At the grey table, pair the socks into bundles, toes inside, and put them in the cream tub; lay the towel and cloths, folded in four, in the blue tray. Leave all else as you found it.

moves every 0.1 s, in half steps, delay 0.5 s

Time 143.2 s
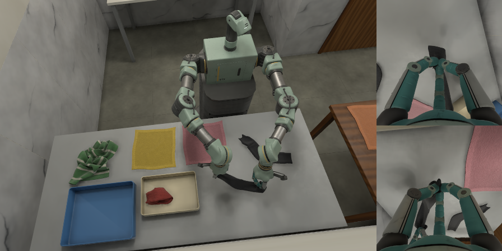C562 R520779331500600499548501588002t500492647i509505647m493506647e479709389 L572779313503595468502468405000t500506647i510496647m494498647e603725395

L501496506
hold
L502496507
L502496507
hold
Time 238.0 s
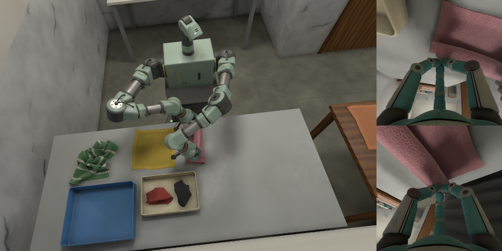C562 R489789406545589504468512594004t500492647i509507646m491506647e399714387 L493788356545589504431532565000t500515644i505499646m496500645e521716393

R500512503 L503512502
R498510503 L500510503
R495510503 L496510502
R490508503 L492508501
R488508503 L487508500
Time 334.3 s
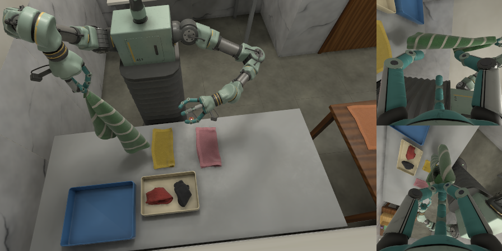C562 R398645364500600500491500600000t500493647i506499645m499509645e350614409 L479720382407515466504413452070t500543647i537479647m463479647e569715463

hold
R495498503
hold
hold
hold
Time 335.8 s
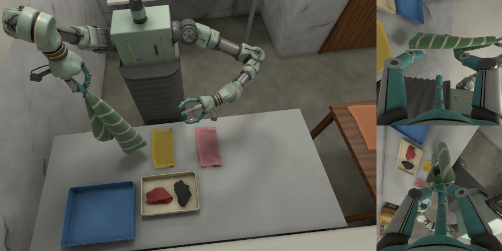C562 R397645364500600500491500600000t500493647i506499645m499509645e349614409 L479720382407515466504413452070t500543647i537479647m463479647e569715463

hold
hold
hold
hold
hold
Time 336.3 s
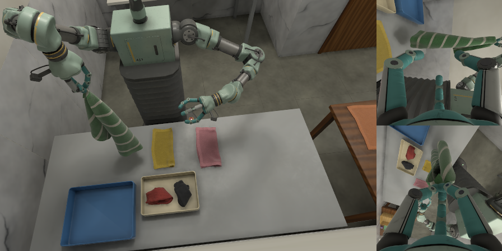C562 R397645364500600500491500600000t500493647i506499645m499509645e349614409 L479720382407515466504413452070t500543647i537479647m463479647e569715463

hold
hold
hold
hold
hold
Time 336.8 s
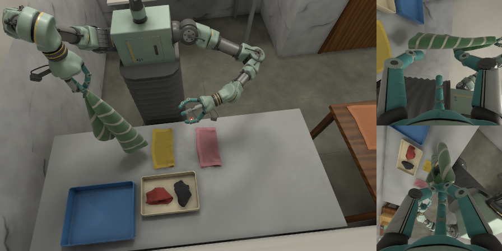C562 R397645364500600500491500600000t500493647i506499645m499509645e349614409 L479720382407515466504413452070t500543647i537479647m463479647e569715463

hold
hold
hold
hold
hold
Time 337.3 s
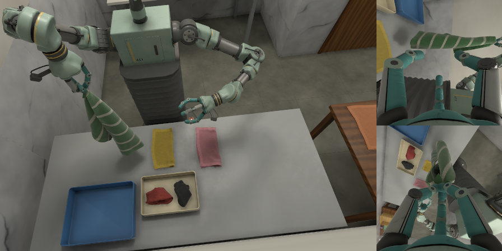C562 R397645364500600500491500600000t500493647i506499645m499509645e349614409 L479720382407515466504413452070t500543647i537479647m463479647e569715463

hold
hold
hold
hold
hold
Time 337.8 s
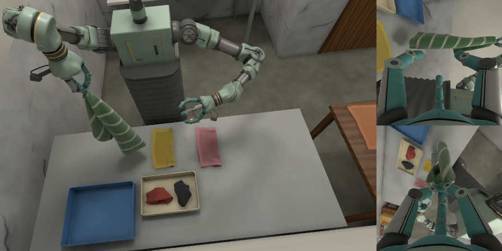C562 R397645364500600500491500600000t500493647i506499645m499509645e349614409 L479720382407515466504413452070t500543647i537479647m463479647e569715463

hold
hold
hold
hold
hold
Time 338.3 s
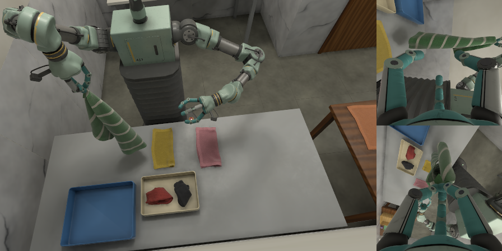C562 R397645364500600500491500600000t500493647i506499645m499509645e349614409 L479720382407515466504413452070t500543647i537479647m463479647e569715463

hold
hold
hold
hold
hold
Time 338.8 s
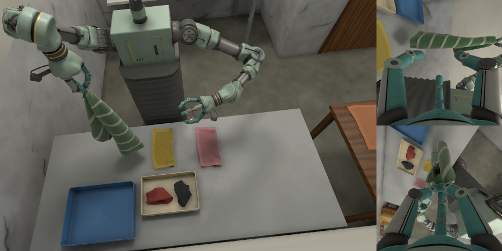C562 R397645364500600500491500600000t500493647i506499645m499509645e349614409 L479720382407515466504413452070t500543647i537479647m463479647e569715463

hold
hold
hold
hold
hold
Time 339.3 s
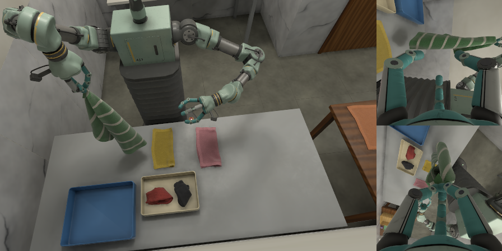C562 R397645364500600500491500600000t500493647i506499645m499509645e349614409 L479720382407515466504413452070t500543647i537479647m463479647e569715463

hold
hold
hold
hold
hold
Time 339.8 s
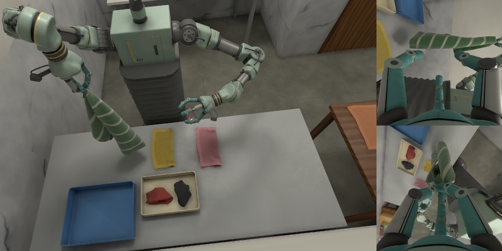C562 R397645364500600500491500600000t500493647i506499645m499509645e349614409 L479720382407515466504413452070t500543647i537479647m463479647e569715463

hold
hold
hold
hold
hold
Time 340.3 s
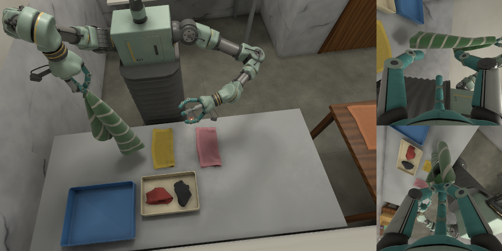C562 R397645364500600500491500600000t500493647i506499645m499509645e349614409 L479720382407515466504413452070t500543647i537479647m463479647e569715463

hold
hold
hold
hold
hold
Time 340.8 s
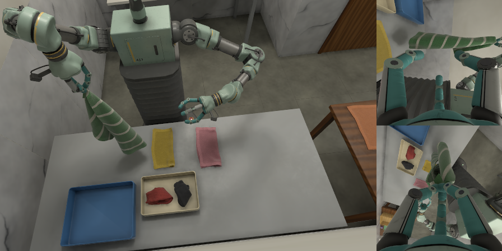C562 R397645364500600500491500600000t500493647i506499645m499509645e349614409 L479720382407515466504413452070t500543647i537479647m463479647e569715463

R498498503500510500500 L485492503499502502500t500495500i496502500m504502500
R498498503500520500500 L473486505498504503500t500493499i492505498m509505498
R498500503500528500500 L463482504499506504500t500497500i497501500m503502500
R496500502500530500500 L459480503499506504500t500492498i491505498m509506498
R495500503500532500500 L456480504499504504500t500500501i501499501m498499501
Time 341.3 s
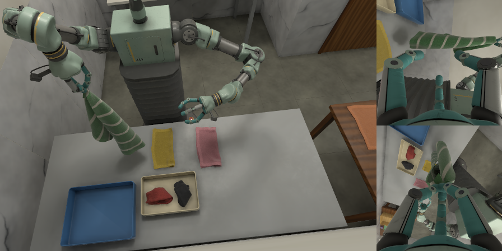C562 R397645364500600500491500600000t500493647i506499645m499509645e349614409 L479720382407515466504413452070t500543647i537479647m463479647e569715463

R495500503500532500500 L455480505499504504500
R496500505500532500500i465484467 L457478506501504506500t500503501
R498498503500532500500 L457478506501506506500m498499500
R498498503500532500500 L457478506501506506500
R498498503498532499500 L457480506499506504500
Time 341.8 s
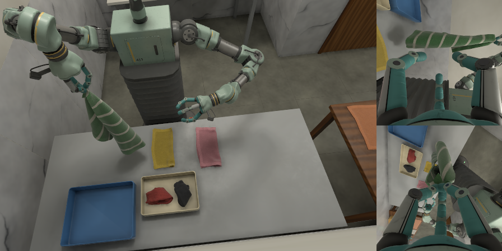C562 R397645364500600500505500600000t500493647i506499645m499509645e349614409 L474718382406513468504412452053t500535646i530483646m471483646e567718459

R498500503498532499500 L458480505499504504500
R498500503500532500500m528475467 L458480505499504504500
R498500503500532500500 L458480505499504504500
R498500503500532500500 L457478506501506506500
R498498503500532500500 L457480506501506506500
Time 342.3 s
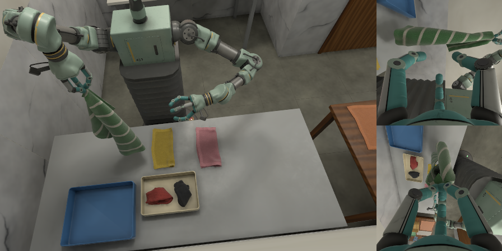C562 R397646364500600500527500596000t500493647i506499645m499509645e349614408 L465714383405509472506413452059t500538647i533481647m467481647e565720453

R498498503500532500500 L457480506501506506500
R498498503500532500500 L458480505499504504500
R498500503500532500500m524478471 L458478505499504504500
R498500503500532500500 L457478506499506504500
R498500503500532500500 L457478506501506506500
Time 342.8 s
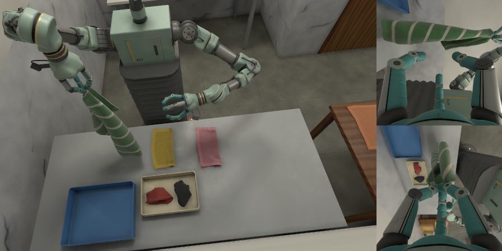C562 R397646364500600500547500588000t500493647i506499645m499509645e349615408 L457711384403506475507413452060t500538647i533481647m467481647e562722447

R498500503500532500500m523478472 L455480505501506506500
R498500503500530500500 L458482505499504504500
R499500504498522499500 L469486504
Rt500530478i466487470m521480475 L482490504499502502500
R499498504500506500500t500524484i472491479m514483483
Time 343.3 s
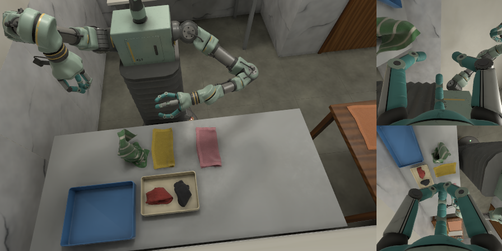C562 R397646364500600500565500576000t500494647i507498645m503506642e348615407 L449707384402503478508413451060t500538647i533481647m467481647e558724440

Rt500518489i479495486m507487490
Rt500511493i487499493m500492496
Rt500504497i495504499m492496501
R496502502t500503497i498504499m492497501 L499496502t500495500i496502500m504502500
R485520503498494499500t500495499i503507500m488500502 L495492496500502487500t500496499i495503499m505503499
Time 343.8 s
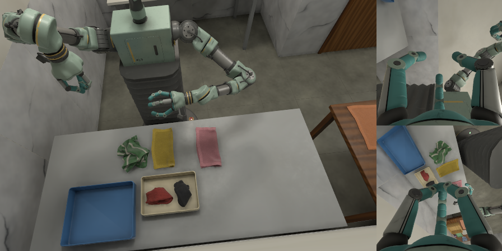C562 R397647364500600499576500565000t500493647i507498645m503506642e348616407 L443705385402500481509413451060t500538647i533481647m467481647e555724436

R469542504498488499500t500481500i515512501m481507502 L493488492501504473500t500487496i484509495m516509495
R458560505500484500500t500473500i523515501m477511502e444550481 L490486487501506460500t500497499i497502499m503502499
R451568504500484500500t500477500m481510501 L488484486500506454500t500489497i487508496m513507496
R449570506500484500500t500488500m489506501 L488484483500506452500t500505503i506497503m494496503
R452570506500482500500t500497500i504502500m496503500 L488484483500508452500t500505502
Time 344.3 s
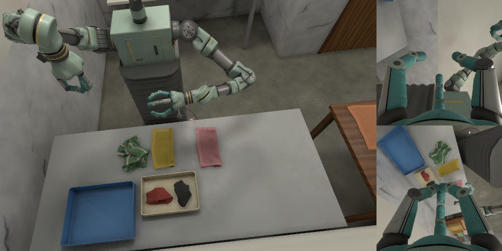C562 R397647364500600500577500564000t500493646i508503646m494506644e347616407 L443704385402500481509413451056t500535647i531482647m469482647e555724435

R453570508500482500500 L490482484500508452500
R454570507500482500500 L491482485500508452500m496498501
R454570507500482500500t500501500m501500500 L490482487499506453500
R452570506500482500500i499499500 L488482486499506453500
R452570506500482500500 L487484484500506454500
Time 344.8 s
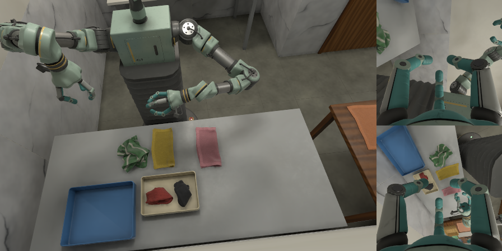C562 R389659364500600499570501572053t500465646i530518646m470516646e335626405 L441703382405526485484414451037t500528645i522487645m478487645e555707422

R452572506500482500500t500501500i499499500m501499500 L487484484502506453500
R454570507500482500500 L488484486502508453500
R454570507500482500500 L488484486500508452500
R454570507500482500500i500499500 L488484486500508452500
R454570507500482500500 L488484486499508453500
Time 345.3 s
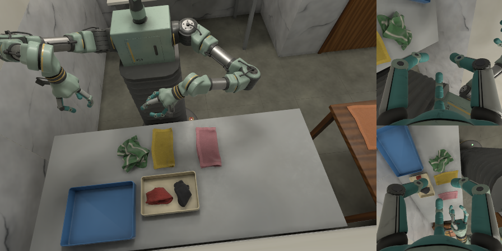C562 R380673365500600500560500580052t500466646i529518646m471517646e324636405 L440701379417554490456424453049t500533647i528484647m472484647e549690410

R455570505500482500500 L488484486499506453500
R458566505500484500500 L490484487499506456500
R471548505500488500500 L493488492500504467500
R483526505 L498492496501502480500
hold
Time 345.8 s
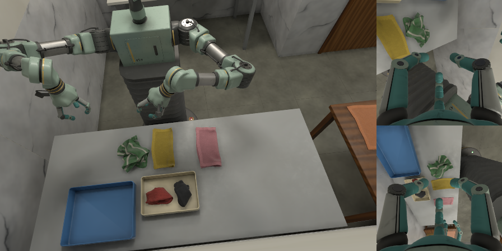C562 R371687366500600500550500587050t500467646i529517646m471516646e315645408 L438699375438578494432442455049t500533647i528484647m472484647e537671400

hold
hold
hold
R500498503
hold
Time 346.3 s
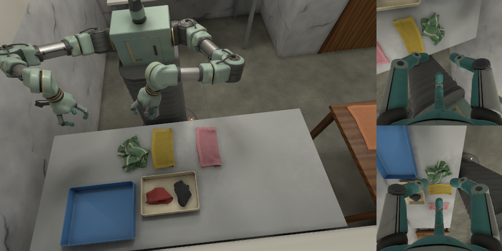C562 R364698366500600500542500591050t500467646i529516646m471516646e310651410 L436698373457590496419460458049t500533647i528484647m472484647e527660396

hold
R503498502
hold
hold
R503498502 L502500504
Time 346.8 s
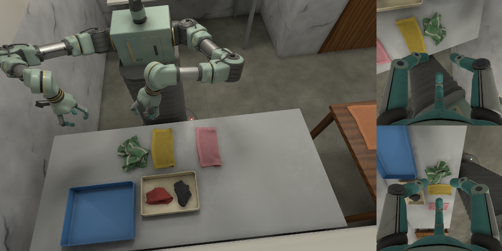C562 R364698366500600500542500591050t500467646i529516646m471516646e310651410 L437698373458591496418460458049t500533647i528484647m472484647e527659396

R503506502e504508495 L502506504e498514499
R503516502e504520495 L502518504e498526499
R502532504e504534495 L502532504e498540499
R502544504e504546495 L502546504e498550499
R503556502e502556497 L502558501e498558499
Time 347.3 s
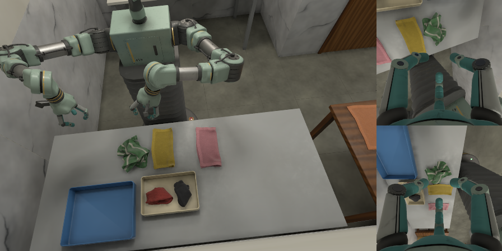C562 R364698366500600500542500591050t500467646i529516646m471516646e310652410 L436698373458591496418460458049t500533647i528484647m472484647e527659396

R503564502e501564496 L502566501e500566497
R503562502e502564494 L503564502e500566497
R500554503e502558497 L502554504e498560499
R500554503e502558497 L502554504e498560499
R502554504e502558497 L502552504e498558499
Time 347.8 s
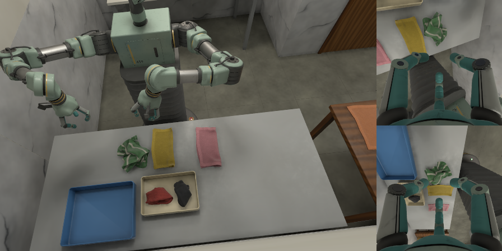C562 R364704366500600500542500591050t500467646i529516646m471516646e310658410 L436703373458591496418460458049t500533647i528484647m472484647e527666396

R502552504e504556495 L502552504e498558499
R503552502e504556495 L500552503e498556499
R503552502e504554495 L502552501e498556499
R503550502e504554495 L502552501e498556499
R503548502e504552495 L503550502e498556499
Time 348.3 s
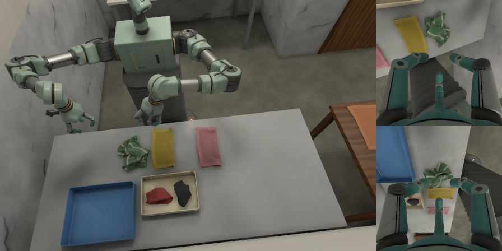C562 R364716366500600500542500591050t500467646i529516646m471516646e310670410 L436716373458591496418460458049t500533647i528484647m472484647e527678396

R502548504e504552495 L502548504e498554499
R500546503e502552497 L502548504e498554499
R500550503e502552497 L502550504e498554499
R502548501e502552497 L502548504e498554499
R503548502e504552495 L502548501e498554499
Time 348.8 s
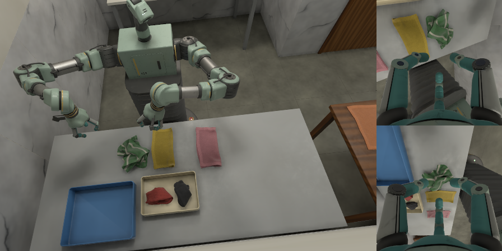C562 R364727366500600500542500591050t500467646i529516646m471516646e310681410 L436727373458591496419460458049t500533647i528484647m472484647e527689396

R503548502e504552495 L502548501e498554499
R503548502e504552495 L502550501e498554499
R502548504e502552497 L502550504e500554500
R500550503e502554497 L502550504e500554500
R500548503e502554497 L502548504e500554500
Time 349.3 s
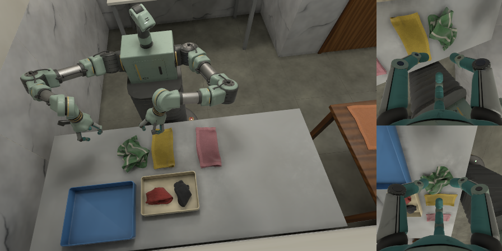C562 R364737366500600500542500591050t500467646i529516646m471516646e310691410 L436737373458591496418460458049t500533647i528484647m472484647e527699396

R502544501e505550497 L503544502e497552500
R503534502e505542497 L502534501e497544500
R503520502 L502520501
hold
L502502504
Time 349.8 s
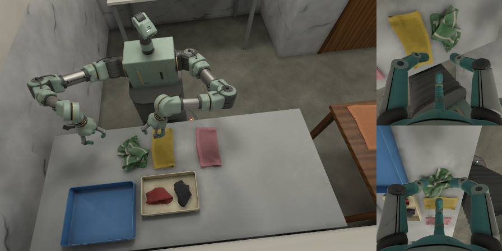C562 R364747366500600500542500591050t500467646i529516646m471516646e310701410 L436747373458591496418460458049t500533647i528484647m472484647e527709396

hold
hold
hold
hold
R505502507
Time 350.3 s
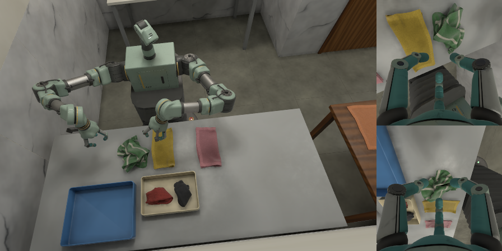C562 R364753366500600500542500591050t500467646i529516646m471516646e310706410 L436752373458591496419460458049t500533647i528484647m472484647e526714396

R526518525498508503500t500503499i496498499m504498499
R548538548495516503500t500513496i483491494m516491494
R566552565493522505500t500504499i494497499m505497499
R571558571492524507500t500514496i483490493m517490493
R571558569492524507500t500494502i508505503m492505503
R566558565492524507500i509505503
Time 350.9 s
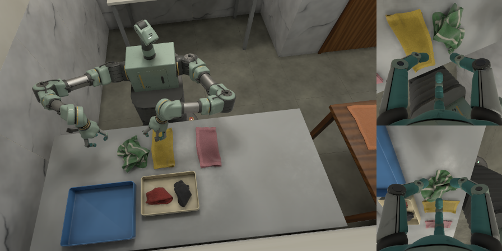C562 R365754367500600500543500590049t500467646i528516646m472516646e310706410 L436753373458591496418460458049t500533647i528484647m472484647e526714396

R561556561493526505500t500490503
R555554556493526505500
R550552550493526505500m498501501
R545550543492526507500
R541548538493520505500
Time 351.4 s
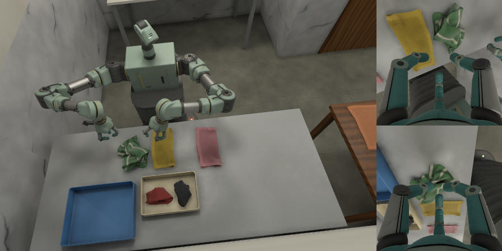C562 R378765379495600495556507583035t500473645i521512645m479512645e314711403 L437753373458591496418460458049t500533647i528484647m472484647e527714396

R537546534493516505500
R532544530495510503500
R529542528495510503500
R525540523495508503500
R524540521495508503500
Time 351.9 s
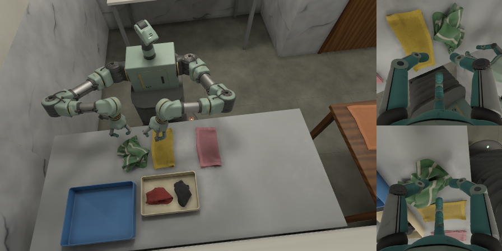C562 R387775388489599491569514572046t500469646i527515646m473516647e324715394 L437753373458591496418460458049t500533647i528484647m472484647e526714396

R519538518495508503500
R514534514495508503500
R510524510
hold
hold
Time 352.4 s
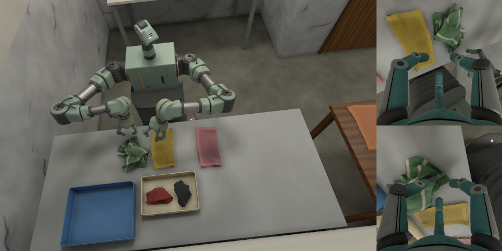C562 R393784393486598488573518566046t500469646i527515646m473516647e333720387 L437753373458591496418460458049t500533647i528484647m472484647e526714396

hold
hold
R490506500502490497500t500495500i504502500m496502500
R480514499507478495500t500493500i506504500m494503500
R471520498511470493500
